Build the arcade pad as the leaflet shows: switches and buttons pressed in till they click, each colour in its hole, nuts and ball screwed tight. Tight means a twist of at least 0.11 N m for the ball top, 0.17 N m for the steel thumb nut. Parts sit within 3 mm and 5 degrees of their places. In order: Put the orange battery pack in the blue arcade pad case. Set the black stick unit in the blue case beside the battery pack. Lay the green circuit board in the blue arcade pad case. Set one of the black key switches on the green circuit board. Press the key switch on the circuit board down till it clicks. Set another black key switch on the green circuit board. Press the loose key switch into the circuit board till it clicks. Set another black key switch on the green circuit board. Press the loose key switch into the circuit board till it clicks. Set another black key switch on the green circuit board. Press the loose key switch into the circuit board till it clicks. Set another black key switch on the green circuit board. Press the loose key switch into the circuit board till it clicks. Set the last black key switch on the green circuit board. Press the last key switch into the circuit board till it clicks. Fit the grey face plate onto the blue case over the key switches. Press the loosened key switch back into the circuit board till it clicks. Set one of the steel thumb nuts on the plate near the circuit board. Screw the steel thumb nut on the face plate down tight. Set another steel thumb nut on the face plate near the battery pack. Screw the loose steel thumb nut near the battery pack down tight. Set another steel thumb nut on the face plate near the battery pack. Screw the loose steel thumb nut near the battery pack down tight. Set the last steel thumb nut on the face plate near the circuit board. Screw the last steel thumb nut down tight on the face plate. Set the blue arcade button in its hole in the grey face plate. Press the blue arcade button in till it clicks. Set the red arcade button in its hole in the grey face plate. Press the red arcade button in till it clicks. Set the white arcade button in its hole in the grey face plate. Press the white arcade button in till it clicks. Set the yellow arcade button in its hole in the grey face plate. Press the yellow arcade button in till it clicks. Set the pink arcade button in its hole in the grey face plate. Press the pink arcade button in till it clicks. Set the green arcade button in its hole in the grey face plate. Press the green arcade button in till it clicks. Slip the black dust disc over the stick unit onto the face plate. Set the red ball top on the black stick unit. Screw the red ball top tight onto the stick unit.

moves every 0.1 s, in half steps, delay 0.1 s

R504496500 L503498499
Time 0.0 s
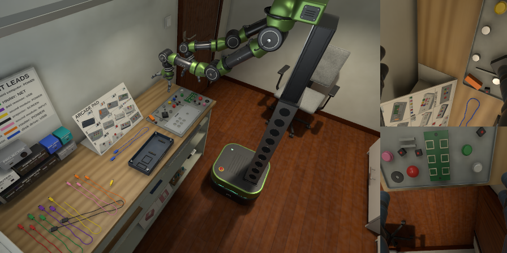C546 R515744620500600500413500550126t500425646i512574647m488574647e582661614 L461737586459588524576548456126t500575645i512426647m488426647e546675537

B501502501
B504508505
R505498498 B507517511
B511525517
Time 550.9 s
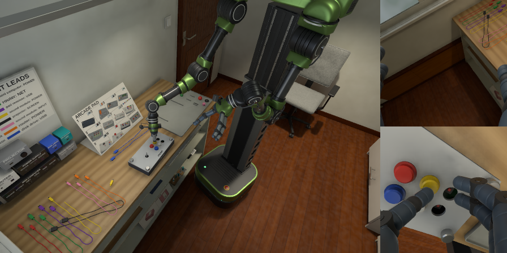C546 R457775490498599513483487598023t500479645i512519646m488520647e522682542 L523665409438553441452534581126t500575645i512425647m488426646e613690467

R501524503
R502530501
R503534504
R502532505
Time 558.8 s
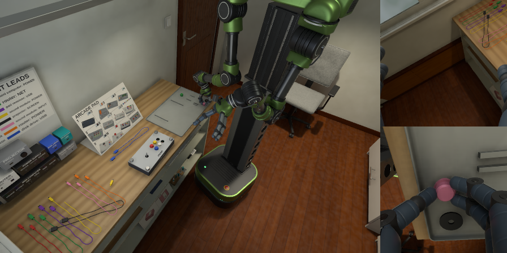C546 R545788598500600500414500550014t500484645i512516646m488515647e573690546 L523665408438553441452534581126t500575645i512425647m488426646e613690467

R480472486
R453470464500502500500t500509497m500490496
R425478443
R402486422499504502500
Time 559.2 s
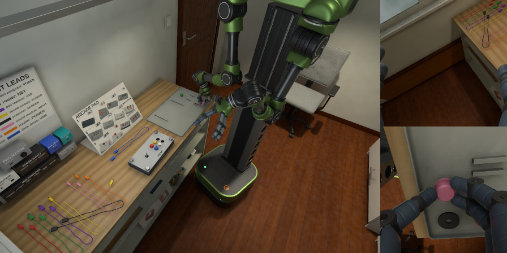C546 R542785596501600500414500551014t500485645i512516646m488515647e575689546 L523665408438553441452534581126t500575645i512425647m488426646e613690467

R389488412499504502500
R383490405499506502500
R378490402497506501500
R380490399497506501500
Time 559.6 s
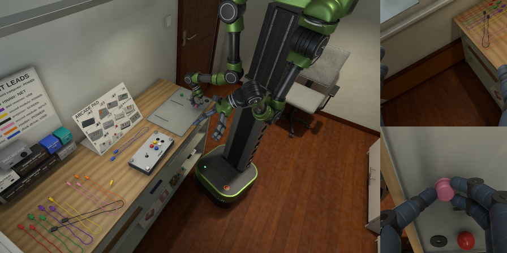C546 R526783584500600501415500552014t500484645i512516646m488515647e579690555 L523665408438553441452534581126t500575645i512425647m488426646e613690467

R381488395497506501500
R392486387497506501500
R403486379497508501500
R424484367496508503500
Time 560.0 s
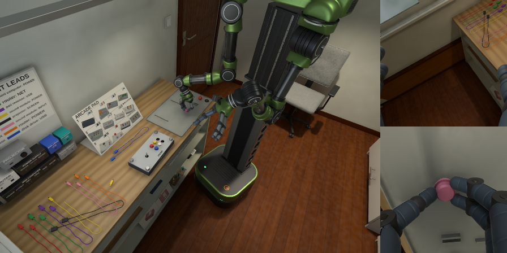C546 R507781567501600501416500555014t500484645i512516646m488515647e571692564 L523665409438553441452534581126t500575645i512425647m488426646e613690467

R442484357496510503500
R458482350497510501500
R469482346496510500500
R466480347496510500500
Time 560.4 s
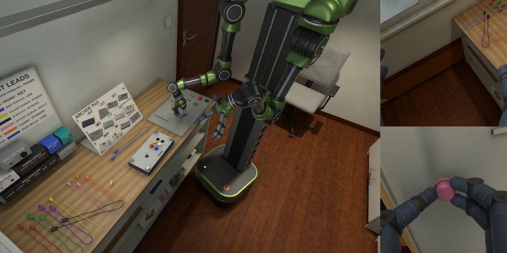C546 R496779546500600501419499559014t500484645i512516646m488515647e562693566 L523665409438553441452534581126t500575645i512425647m488426646e613690467

R458482350497510501500
R442482355497508501500
R429484360497508501500
R420484365497508501500
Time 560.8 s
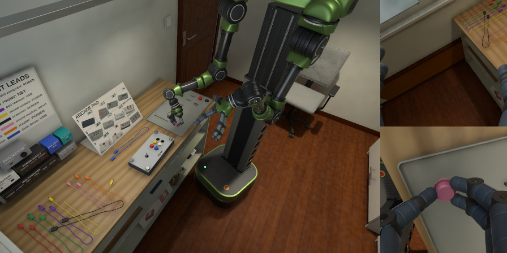C546 R490777522500600501422500563014t500484645i512516646m488515647e552693563 L523665409438553441452534581126t500575645i512425647m488426646e613690467

R414484369497508501500
R417484377497508501500
R424486389
R444502418497506501500
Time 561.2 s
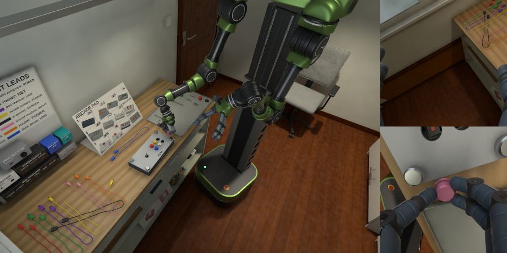C546 R477775501500600501425500566014t500484645i512516646m488515647e535689552 L523665408438553441452534581126t500575645i512425647m488426646e613690467

R464516445
R484518473
hold
R498502499500500500500
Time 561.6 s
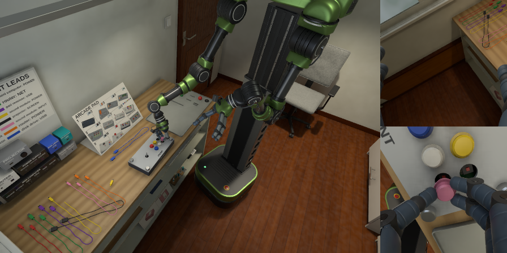C546 R470776490500600500426500568014t500484645i512516646m488515647e523683543 L523665408438553441452534581126t500575645i512425647m488426646e613690467

hold
hold
R502500501
hold
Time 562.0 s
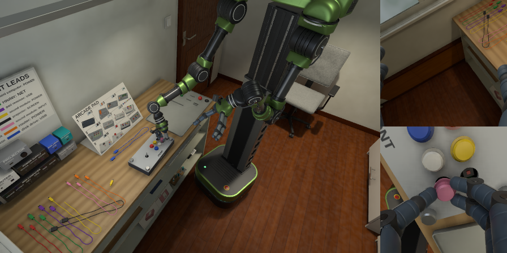C546 R469777490500600500426500568014t500484645i512516646m488515647e522682543 L523665409438553441452534581126t500575645i512425647m488426646e613690467

hold
R504498500504500502500
R504498500509500504500
R505500498511500505500
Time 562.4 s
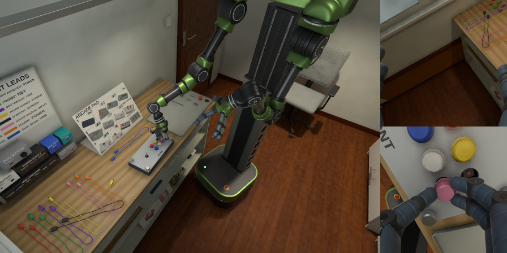C546 R469777489500600500426500568014t500484645i512516646m488515647e522682543 L523665408438553441452534581126t500575645i512425647m488426646e613690467

R505500498509500504500
R504502500
R504504500504500502500
R502510501
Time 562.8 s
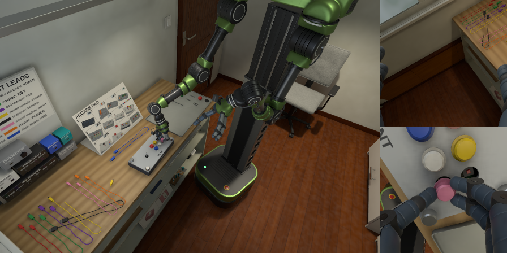C546 R470777489498600505426495567014t500484645i512516646m488515647e523682542 L523665408438553441452534581126t500575645i512425647m488426646e613690467

R502512501
R502514501
R502512501
R502510501
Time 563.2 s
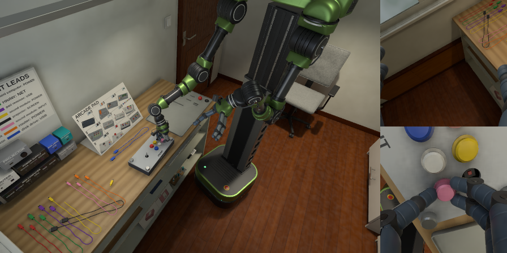C546 R470779489498600506426494567014t500484645i512516646m488515647e522682541 L523665408438553441452534581126t500575645i512425647m488426646e613690467

hold
hold
hold
Rt500508497m500489495
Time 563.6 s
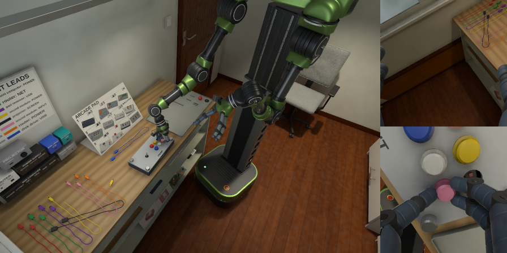C546 R470780489498600506426494567014t500485645i512516646m488515647e521681540 L523665409438553441452534581126t500575645i512425647m488426646e613690467

hold
Rt500506498i500493498m500492497
Rt500502499i500498499m500497499
R502500501t500499500i500501500m500501500
R502498501t500498500i500502500m500502500
R502496501t500497500i500503500m500503500
R501488503
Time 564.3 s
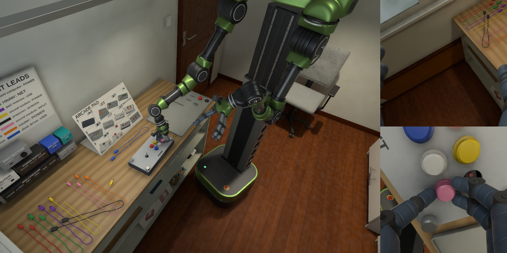C546 R470780489498600506426494567017t500483644i512517646m488517647e521681540 L523665408438553441452534581126t500575645i512425647m488426646e613690467

R501478503t500498500m500502500
R499470506501500503500m500502500
R493468510502500505500t500499501
R482476518504500511500t500499501
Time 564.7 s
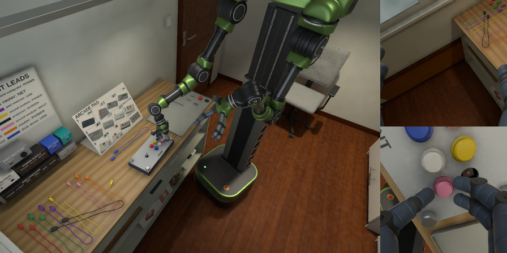C546 R470777489497600506426494567021t500481644i512519646m488519647e523682541 L523665408438553441452534581126t500575645i512425647m488426646e613690467

R475486524507500514500t500499501
R479496521
R487504514503500508500t500499500
R497516507
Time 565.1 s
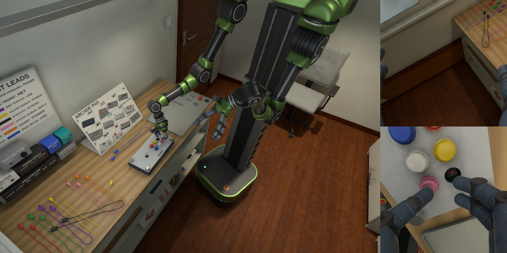C546 R466775492491599509427487567023t500480646i512519646m488520647e525684543 L523665409438553441452534581126t500575645i512425647m488426646e613690467

R501526503
R502530501
R501536503
R498534504t500497502
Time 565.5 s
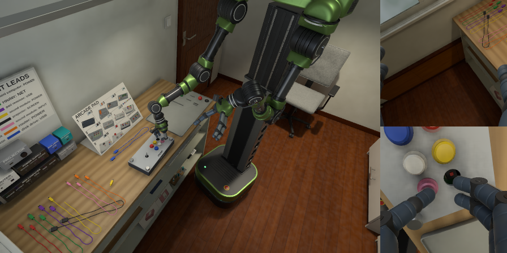C546 R466777492490599508427487567020t500482643i512519646m488520647e524683543 L523665409438553441452534581126t500575645i512425647m488426646e613690467

R497530505
R497512507t500493505
R496496509t500491506
R497482507t500490506
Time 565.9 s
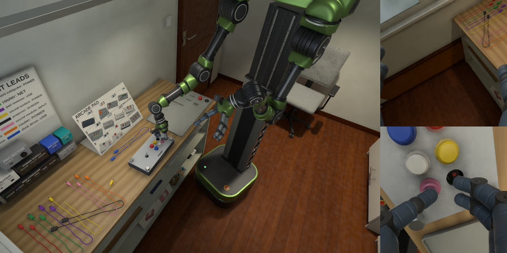C546 R466777492491599508427488567019t500484643i512519646m488520647e523682542 L524665408438553441452534581126t500575645i512425647m488426646e613690467

R497474505t500491505
R501468503t500492503
R504464502t500497501
R505472503t500503498
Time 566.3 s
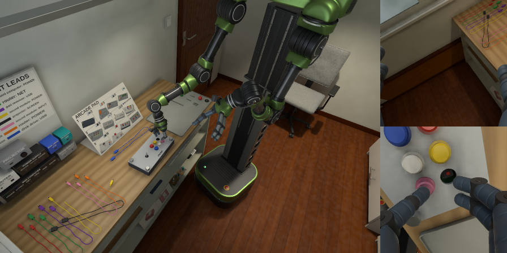C546 R465774493490599509427487567028t500474648i512519646m488520647e525684544 L522665408438553441452534581126t500575645i512425647m488426646e613690467

R504482502t500505497
hold
hold
hold
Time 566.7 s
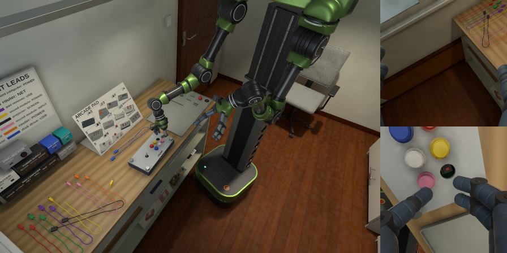C546 R466771493490599509427486567024t500479646i512519646m488520647e527685545 L523665409438553441452534581126t500575645i512425647m488426646e613690467

hold
hold
hold
R504498500
hold
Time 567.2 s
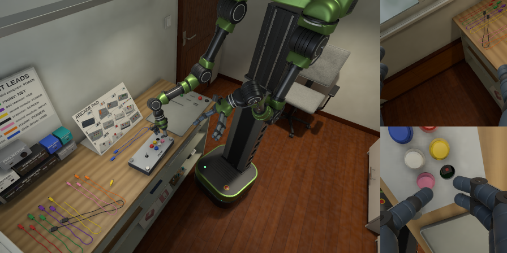C546 R466771493490599509427486567024t500479646i512519646m488520647e527685545 L523665408438553441452534581126t500575645i512425647m488426646e613690467

R503498499
hold
hold
R507498523500504500500t500498500i500503501m500502500
R514500549500508500500
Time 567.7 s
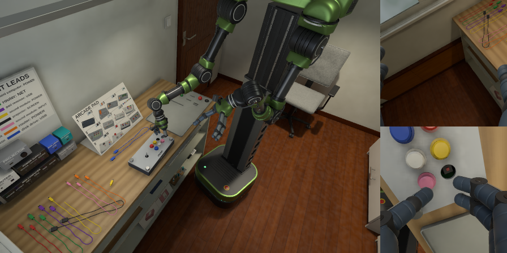C546 R466771493490599509427486567024t500479646i512519646m488520647e527685545 L523665408438553441452534581126t500575645i512425647m488426646e613690467

R523504586498512499500i500502500
R532506615496516498500
R536508639497518496500
R540508649497522496500
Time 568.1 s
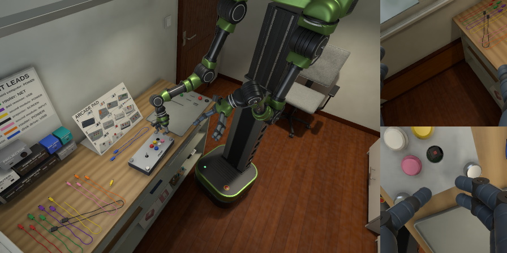C546 R468771501491599509430487570027t500477646i512522647m488522647e534688551 L523665408438553442452534581126t500575645i512425647m488426646e613690467

R542508655497522496500
R543508657497522496500
R545508658497522496500
R545508658499522497500
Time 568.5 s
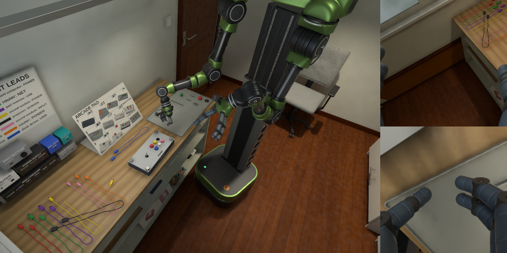C546 R474773527494600507439491579028t500477646i512522646m488522647e546692562 L523665409438553442452534581126t500575645i512425647m488426646e613690467

R545508658498522499500
R542508659498522499500
R542508659498522499500
R542510659497524496500
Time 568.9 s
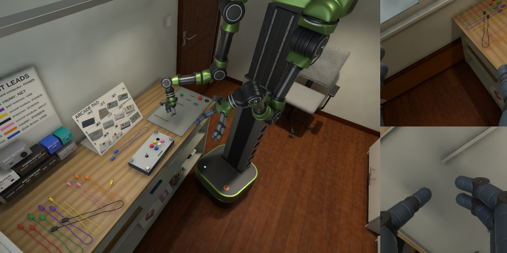C546 R481774552496600506449493586028t500477646i512522646m488522647e557693566 L523665409438553442452534581126t500575645i512425647m488426646e613690467

R542510659497524496500
R542510659497522496500
R541508661499522497500
R541508661499522497500
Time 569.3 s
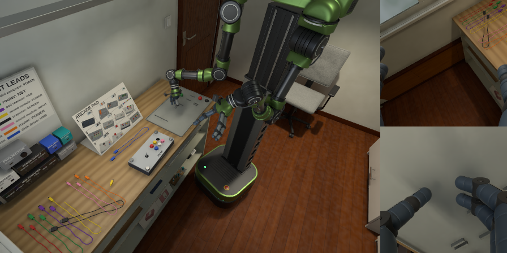C546 R487776577498600503460496592028t500477646i512522646m488522647e559693566 L523665409438553442452534581126t500575645i512425647m488426646e613690467

R543508662499522497500
R544508660499522497500
R543508653499522497500
R538506644498520499500
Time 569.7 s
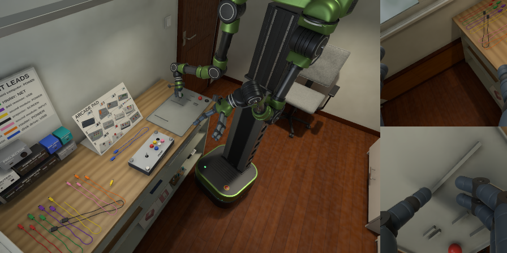C546 R493777602499600501472498596028t500477646i512522646m488522647e554693569 L523665409438553442452534581126t500575645i512425647m488426646e613690467

R531506621498516499500
R524504593498512499500
R516502559
R510498531501504498500
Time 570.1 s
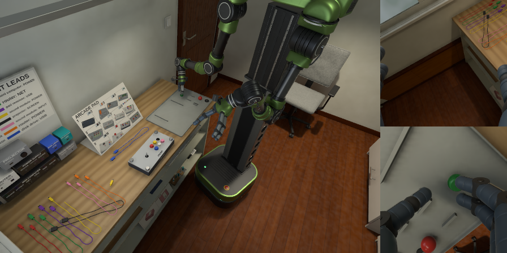C546 R498778622499600500481500598028t500477646i512522646m488522647e548691579 L523665409438553442452534581126t500575645i512425647m488426646e613690467

R504498511
hold
hold
hold
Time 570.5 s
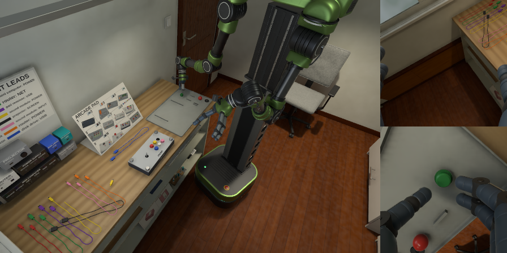C546 R499778626500600500483500598028t500477646i512522646m488522647e546691581 L522665409438553441452534581126t500575645i512425647m488426646e613690467

R504518500
R505538498
R504554495
R504554497
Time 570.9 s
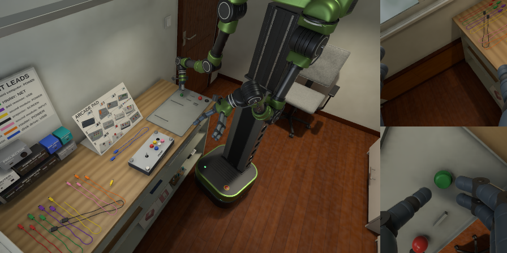C546 R499781626500600500483500599028t500477646i512522646m488522647e546691582 L523665409438553441452534581126t500575645i512425647m488426646e613690467

R504538497
hold
hold
hold
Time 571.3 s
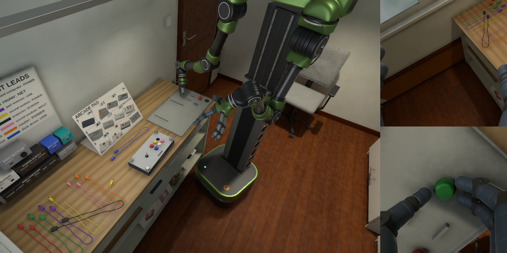C546 R499788625501600500483500599028t500477646i512522646m488522647e544690585 L522665409438553441452534581126t500575645i512425647m488426646e613690467

hold
Rt500504500i500496500m500495500
Rt500505500
Rt500505500i500496500m500494500
Rt500505500i500496500m500494500
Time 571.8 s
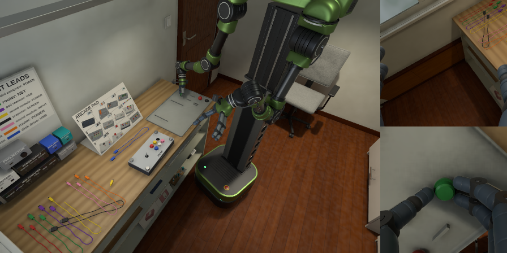C546 R499788625500600500483500599021t500481646i512519646m488518647e544690585 L523665409438553441452534581126t500575645i512425647m488426646e613690467

Rt500505500i500496500m500494500
Rt500501500i500496500m500499500
Rt500503499i500499500m500497499
Rt500507497i500497498m500494497
Rt500511496i500494498m500491497
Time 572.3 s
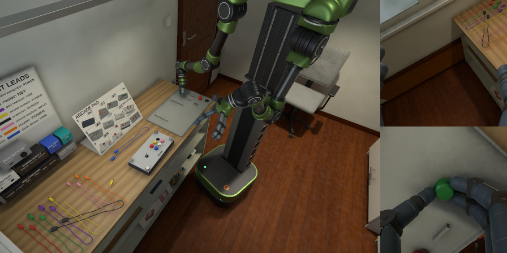C546 R499788625500600500483500599016t500482646i512516647m488515647e544690585 L523665409438553441452534581126t500575645i512425647m488426646e613690467

Rt500508497i500495498m500493498
R501496498
R498484490i500494498m500492497
R494470475
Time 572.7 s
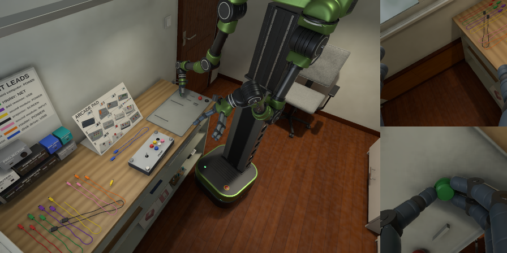C546 R499788625500600500483500599014t500484645i512516646m488515647e544690585 L523665409438553441452534581126t500575645i512425647m488426646e613690467

R484466441
R474470406
R467478374
R463480359t500508497
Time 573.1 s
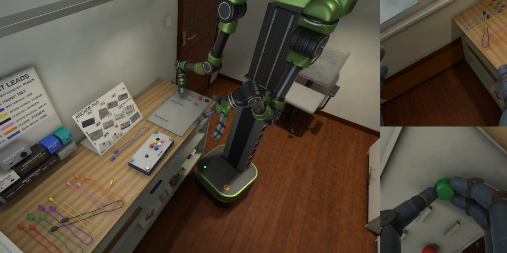C546 R497784618500600500483500599014t500484645i512516646m488515647e547691578 L523665409438553441452534581126t500575645i512425647m488426646e613690467

R462482351t500509496i500493497m500491496
R459482348t500510496i500492497m500490496
R459482348
R457480347
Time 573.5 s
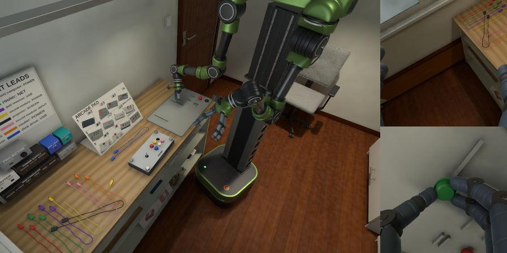C546 R490781595501600501483499598014t500485645i512516646m488515647e554693569 L523665408438553441452534581126t500575645i512425647m488426646e613690467

R457480347
R457480347
R457482347
R457482347
